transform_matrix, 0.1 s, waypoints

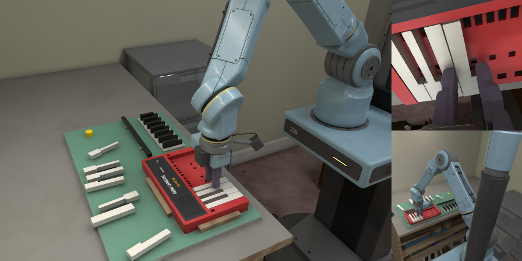R 551 111 48, 0 0 -100, 2 -100 0, 18. Base. Camera 855 626 514, -39 -78 -49, -90 44 0
matrix: 1.000 0.019 0.000 0.551 0.019 -1.000 0.004 0.111 0.000 -0.004 -1.000 0.048; gripper: 0.018
base: 0.000 0.000 0.000

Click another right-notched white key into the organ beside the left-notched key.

matrix: 1.000 0.019 -0.006 0.552 0.019 -1.000 -0.004 0.109 -0.006 0.004 -1.000 0.056
